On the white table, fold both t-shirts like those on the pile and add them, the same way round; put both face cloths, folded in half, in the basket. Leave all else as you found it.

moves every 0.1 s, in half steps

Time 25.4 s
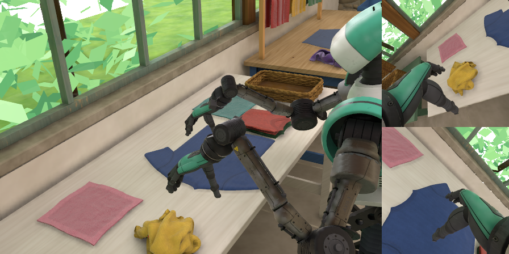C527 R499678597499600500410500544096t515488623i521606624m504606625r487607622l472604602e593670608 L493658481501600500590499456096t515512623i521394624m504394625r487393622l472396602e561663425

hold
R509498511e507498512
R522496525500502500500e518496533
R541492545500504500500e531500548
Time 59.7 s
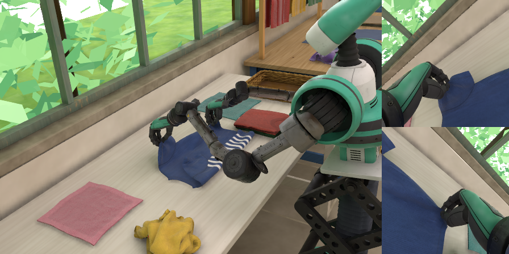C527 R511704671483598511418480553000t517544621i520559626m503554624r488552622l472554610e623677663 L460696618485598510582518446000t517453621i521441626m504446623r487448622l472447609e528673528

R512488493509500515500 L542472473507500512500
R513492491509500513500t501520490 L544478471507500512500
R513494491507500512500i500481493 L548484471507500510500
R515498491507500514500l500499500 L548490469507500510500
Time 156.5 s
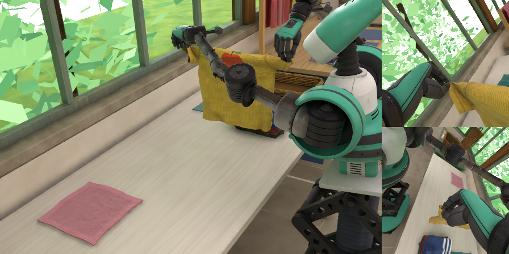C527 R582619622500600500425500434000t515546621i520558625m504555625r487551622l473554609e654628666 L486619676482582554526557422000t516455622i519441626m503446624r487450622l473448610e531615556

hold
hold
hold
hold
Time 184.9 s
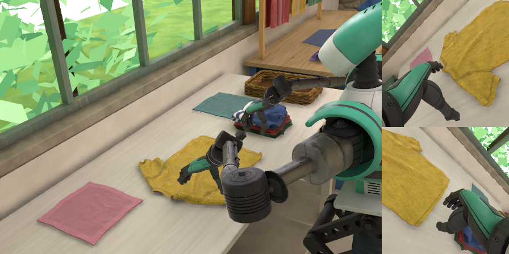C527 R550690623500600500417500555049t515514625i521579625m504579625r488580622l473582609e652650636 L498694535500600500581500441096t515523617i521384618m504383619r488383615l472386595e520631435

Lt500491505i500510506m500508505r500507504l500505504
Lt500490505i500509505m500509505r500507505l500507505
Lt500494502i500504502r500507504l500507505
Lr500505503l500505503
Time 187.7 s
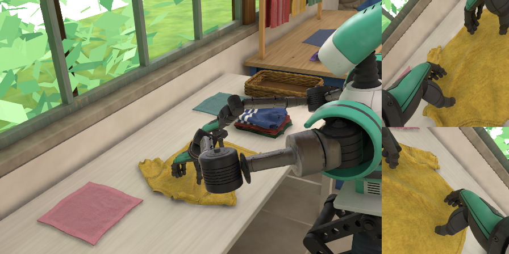C527 R506707617500600500408500540071t515504625i521590626m504590625r488590622l472592608e613663624 L486708570500600499567499426069t515494625i521410626m504410625r487410622l472409608e509637470

R502522500e502502500 L500520500
R500510500
hold
hold
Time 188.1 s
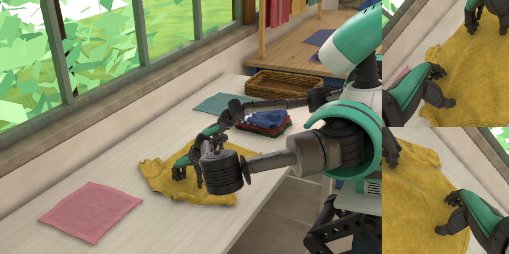C527 R506710617500600500408500540071t515504625i521590626m504590625r488590622l472592608e613664624 L486711570500600500567500426070t515495625i521411626m504410625r487410622l472409608e510638470

hold
hold
R500502500 L500502500
R500504500 L500504500
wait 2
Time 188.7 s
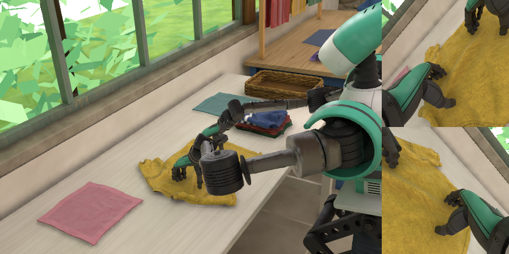C527 R506710617500600500408500540071t515504625i521590626m504590625r488590622l472592608e613664624 L486712570500600500568500426070t515495625i521411626m504410625r487410622l472409608e510638470

hold
hold
R500502500 L502502500
R500504500 L500504500
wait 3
Rm501501500
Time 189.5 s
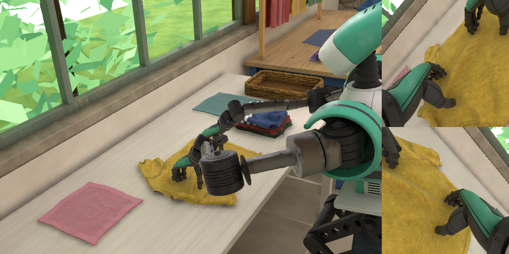C527 R506711618500600501408500540071t515504625i521590626m504590625r488590622l472592608e613664624 L486712570500600500568500426070t515496625i521411626m504410625r487410622l472409608e510639470

hold
R502502500
hold
R500502500
Rt501502500i500498500m500499500r500496500l500496501
Rt501505500i500497500m500498500r500495500l500495501
Ri500497500r500495500
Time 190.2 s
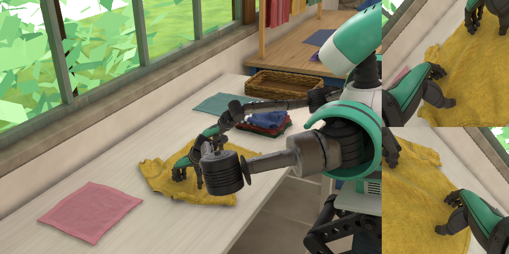C527 R506711618500600501408500540068t515506625i521589625m504590625r488586622l472587609e613664624 L486712570500600500568500426070t515496625i521411626m504410625r487410622l472409608e510639470

R500504498i500497500m500498500r500497500l500498500 L500502500
Rt500502500m500497500r500497500l500498500 L500504500
Rt500501500r500497500l500497500
hold
Rr500498500
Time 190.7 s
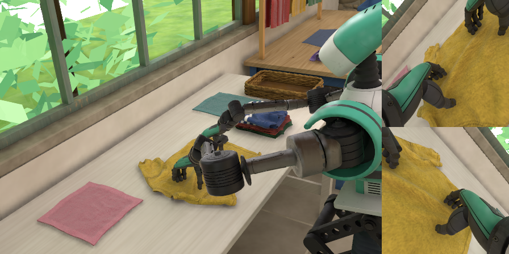C527 R506711617500600501408500540065t515507625i521587625m504587625r488582622l472584609e613664624 L486712570500600500568500426070t515496625i521411626m504410625r487410622l472409608e510639470

Rl500499500
Rt500499500 Lm500501501
Li500500499
Rl500501500 L502504498t499503499i500497499m499498500r500498500l500498499
R502504500t500498500i500501500m500501500r500504500l500503500 Lt499504500
Rt500496500i500503500m500503501r500509500l500508499 L502504496t500506500i500496500m500495500r500496500l500496499
R504504500t500493500i500506500m500506501r500512500l500511498 L502502496t500506500m500495501l501498500
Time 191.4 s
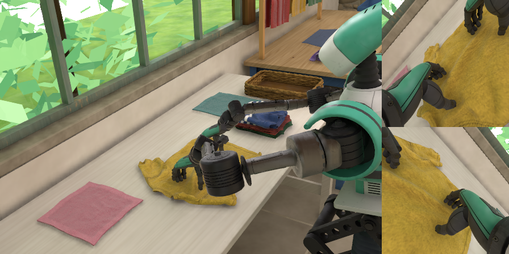C527 R506711617500600501408499540067t515506625i521588625m504588625r488586622l472587609e613664624 L486713570500600500567500426076t515499624i521408625m504408625r487407622l472406607e510639470

Rt500495500i500504500m500504501r500507500l500506498 L502502496t500505500i500497501m500495501r500497500l501498499
R502506500t500493500i500507500m500508500r500506500l500505498 Lt500505499i500497500m500494500r500497500l500497499
R502506498t501494499i500504500m499508500r500504500 L500504496i500496500m500492499r500495500l499495498
Rt501493499i500505500m499510500r500505500l499506498 L502504496t500503500i500496500m500492499l499494497
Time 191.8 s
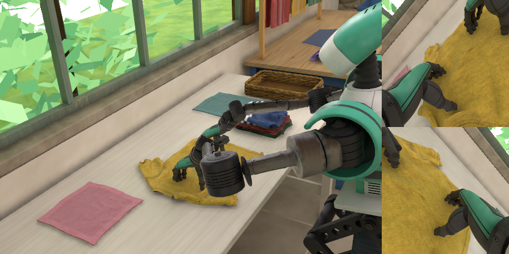C527 R507711617499600501408499540081t515498625i521595626m504594625r488595622l473594607e614664624 L487713569500600500567500426087t515505624i521403625m504402625r487403622l473404607e510639469

R502504498t501493499i500505500m499510500r500504500l499505498 Lt500503500i500496500m500492499r500496500l499495498
R502504500t500494500 L502502498t500503500i500497500m500493500r500496500l500496498
R504504500t500495499i500504499m500508499r500503500l500503498 L502502498t500504500i500497500m500494500r500496500l500495498
Rt500499500 L502502496t500505499i500496499m500495500r500496500l500496498
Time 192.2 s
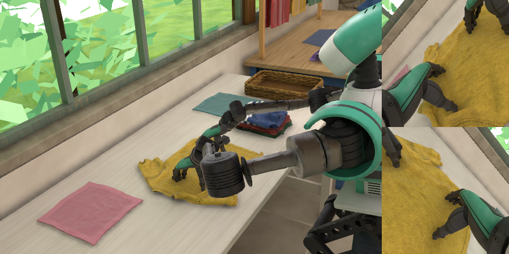C527 R507711617499600501408499540096t515490624i521601625m504603625r487599622l472599605e614664624 L487713568500600500568500426096t515508624i521398625m504394625r487398622l472399604e510639469

R502504500i500501500m500503500 L502502498
Rt500506502i500496501m500497501r500495500l500498501 Lt501503499
Rt500509502i500494501m500494501 Lm501499500
Lm501501500
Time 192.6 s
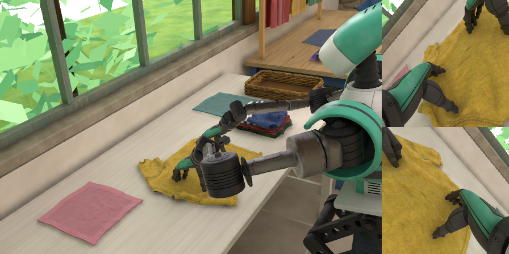C527 R507711617499600501408499540092t515493625i521599625m504603625r488597622l473596607e614664624 L488713568500600500568500426096t515511623i521398626m504392625r487395622l472397603e510639468

Rt500505501r500498500 Lt500502499i500496499
Rt500502500i500498500m500497500r500498500l500499500 Lm500502501
Rt500501500 Li500496499m500502501
R502500500i500499500 L500496500t500498500i500498499m500505501r500502500l500501500
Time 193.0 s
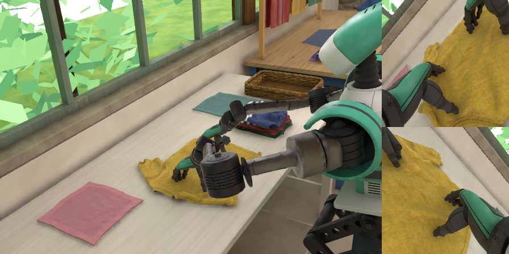C527 R507711617500600501408499540087t515496625i521596626m504599625r488594622l473593608e614664624 L488713568500600500568500426096t515512623i521395625m504392625r487395622l472397603e510639468

R502488500t499500500i500501500m500499500r500502500l499504498 L502486498i500501500
R504474502t500499499i500499500 L504474498t499495502i500504501m500505500r500504500l500502501e498482494
R506462502t500503500i500497500m500498500r500498500l499502499 L506462496t499492502i500504501m500499500r500504500l500502501
R512462501500502500500t500512502i500493501m500496501l499501500 L510462493500498500500t500486503i500507502m500501500r500505500l500504502
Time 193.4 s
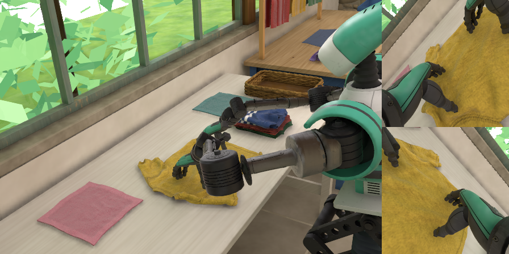C527 R508707617500600500408500540085t515497625i521595626m504598625r488595622l473592608e615663625 L488708568500600500568500426094t515507624i521398625m504397626r487399622l472399604e510636467

R520472499500508500500t500500499i500499500m500498501r500500499l499503499 L517470487500496500500t500498500i500502500m500501500r500501500l500497499
R526480496500512500500t500500499i500497500m500495500r500498500l499501500 L521478485500494500500t500498499i500504500m500508500r500504500l500500501
R534484494500514500500 L523482479500494500500m500510500r500504500l500504502
R541486493500514500500t500503500i500497500m500496500r500495500l500496502 L528484472500492500500t500497500i500507500m500511500r500504500l500508504
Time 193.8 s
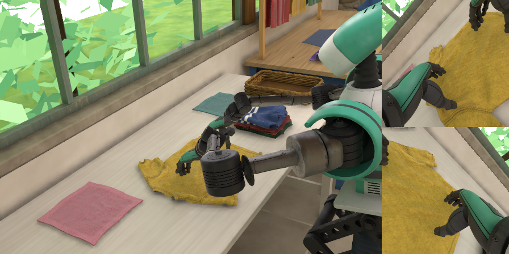C527 R513702616500600500412500547076t515500625i521591626m504593625r488592622l472593608e618662627 L492703565500600500570500429082t515501624i521404626m504404626r487404622l472401605e510635463

R547488491500514500500t500504500i500497500m500495500r500496500 L534486466500492500500t500495500i500504500m500504500r500505500
R553490489498514498500t500504500i500497500m500495500r500496500l500495501 L536488464500492500500t500495500i500507500m500505500r500509500l500505502
R555490487500514498500t500504500i500497500m500495500r500495500l500497500 L536490462500492500500i500504500m500505500r500505500
R555492487500514498500t500508500i500497500m500495500r500495500l500499499e533496512 L536492462498494500500t500493500i500508500m500509500r500505500l500507501e508490470
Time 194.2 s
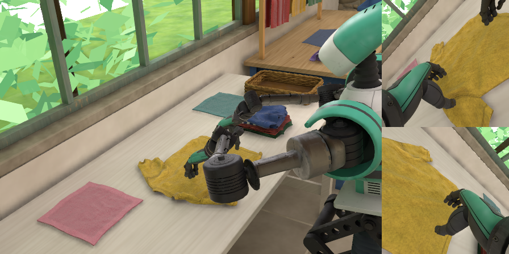C527 R524700614500600500417500555067t515505625i521587626m504587625r488587622l473584611e625663629 L499701558499600501574501433069t515496624i521411626m504411626r487412622l472409609e511634457

R555494487500512500500t500504500i500497500m500495500r500495500l499501499e533494512 L538494462498494500500t500496500i500503500m500505500r500505500
R553496489500512500500t500507500i500492500m500495500r500495500l499498498 L536496464500494500500t500492500i500507500m500505500l500504500
R551500487500510500500t500504500i500496500m500495500r500495500l499497498 L536500466500494498500t500496500i500504500m500505500r500505500l500505500
R549500487500508498500t500508500i500496500m500495500r500495500l499501499 L536502468t500492500i500508500m500505500r500505500l500505500
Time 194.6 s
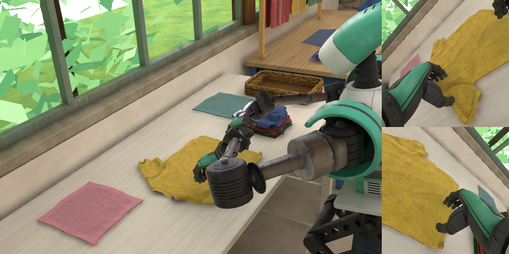C527 R534699612499600501422499562053t515512625i521581626m504581625r488580622l473580610e632663631 L506700550500600500577501436054t515488624i521418626m504419626r487417622l472416609e513634451

R551506485t500504500i500495500m500495500r500495500l500510499 L538506466t500496500i500505500m500505500r500505500l500505500
R551508487t500504500m500495500r500495500 L538510466t500496500i500505500m500506500r500505500l500505500
R549512487t500504500i500495500m500495500r500495500 L536514470t500496500i500505500m499505500r500505500l500505500
R539516490t500504500i500494500m500495500r500495500 L530520476i500506500m499505500r500505500l500505500
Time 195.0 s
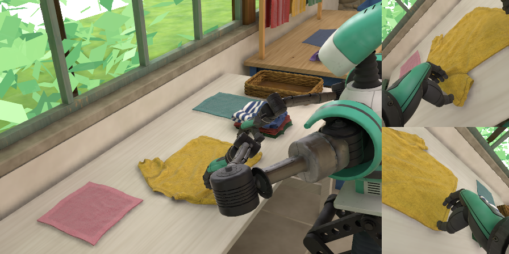C527 R545700609500600501423500564042t515518625i521576626m504574625r488574622l473590609e640662632 L514701544500600500577500437042t515483625i521425626m504426626r487423622l472423609e515635445

R528524494t500504500i500494500m500495500 L521526483t500496500r500505500
R516528497t500504500r500497500 L513528491t500496500m500503500r500504500l500503500
R508528499t500502500m500499500 L506526496i500503499e500506504
R504522500t500506499i500496499m500498499 L502520498t501493499i500505499m500503499l500501500e498502504
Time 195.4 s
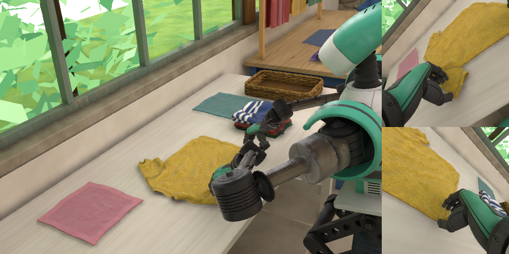C527 R549706608500600500423500563033t515522625i521570626m504570625r488570622l473590609e644663632 L517707541500600500577500437034t515479625i521430626m504430626r487429622l472427609e516637444

Rt500501500i500499500m500499500l500499500 Lt500499500i500501500m500500499
Rt500501500l500484501 L500504500t500499500i500498500m500499500
Rm500501500l499484501 Lt500501500
Rl499489500
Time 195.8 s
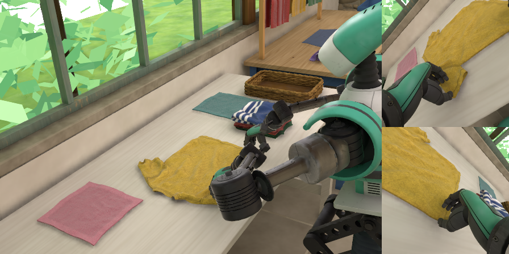C527 R549707608500600500423500563030t515524624i521569626m504569625r488570622l473577610e645663631 L517708541500600500577500437031t515476624i521430625m504430625r487429622l472427609e516637445

R500502500l500496499
R500506500l500498499 L500504500
R500510502 L500510500
R502514502l500499500 L500514500
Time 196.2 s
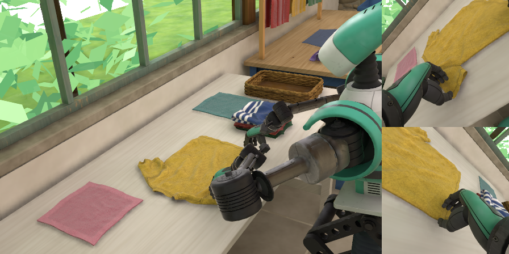C527 R549708608500600500423500563030t515524625i521569626m504570625r488570622l472572609e645663631 L517709541500600500577500437031t515476624i521430625m504429625r487429622l472427609e516637445

R502514502 L500514500
R502510502 L500512500
R500506502 L500508500
hold
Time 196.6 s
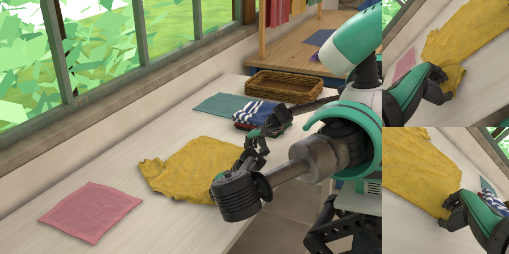C527 R549711609501600500423500563030t515524625i521569626m504570625r488570622l472572609e645664631 L517712541500600500577500437031t515476624i521430625m504429625r487429622l472427609e516638445

R500500500
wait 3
R500502500 L500502500
R500504500
L500502500
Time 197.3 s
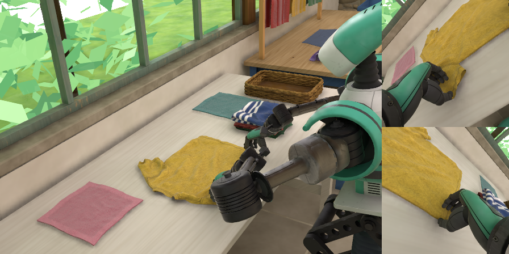C527 R549711609500600501423500563030t515524625i521568626m504570625r488570622l472572609e645664631 L517712541500600500577500437031t515476624i521430625m504430625r487429622l472427609e516639445

hold
Ri500501500 L500502500t500501500
hold
Lm501500500
R500504500m500500501
Ri500501500 L500504500
Lt499501501
R502504500498500500500i501502500
hold
